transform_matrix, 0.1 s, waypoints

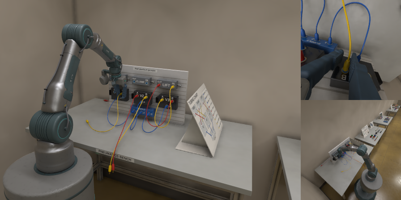R 646 95 150, 25 1 -97, -6 100 0, 22. Base. Camera -523 -722 593, 85 43 -31, 46 -89 3
matrix: -0.968 -0.056 0.246 0.646 -0.054 0.998 0.014 0.095 -0.246 0.001 -0.969 0.150; gripper: 0.022
base: 0.000 0.000 0.000

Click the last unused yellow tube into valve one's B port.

matrix: -0.968 -0.058 0.245 0.643 -0.056 0.998 0.015 0.097 -0.245 0.001 -0.969 0.152
base: 0.000 0.001 0.000
